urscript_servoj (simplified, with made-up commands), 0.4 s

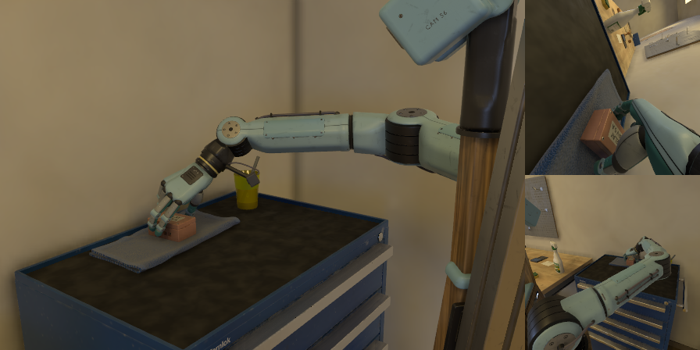R joints -13 84 82 60 -46 49 -90, 737 563 39, 29 40 -87, -74 67 6, 82, tips 15 -2 124, 24 95 125, 7 95 125, -10 40 63, -22 40 58. Torso joints 698. Camera -412 508 449, 96 -12 -26, -13 -99 -1
servoj([-0.2202, 1.4640, 1.4355, 1.0399, -0.8044, 0.8587, -1.5690])
rq_move(37)
set_thumb([0.015, -0.002, 0.124])
set_index([0.024, 0.095, 0.125])
set_middle([0.007, 0.095, 0.125])
set_ring([-0.010, 0.040, 0.063])
set_little([-0.022, 0.040, 0.058])
set_torso([0.698])

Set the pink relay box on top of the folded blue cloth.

servoj([-0.2199, 1.4360, 1.4419, 1.0386, -0.7921, 0.8764, -1.5562])
rq_move(36)
set_middle([0.006, 0.096, 0.125])
set_ring([-0.010, 0.040, 0.066])
set_little([-0.021, 0.039, 0.059])
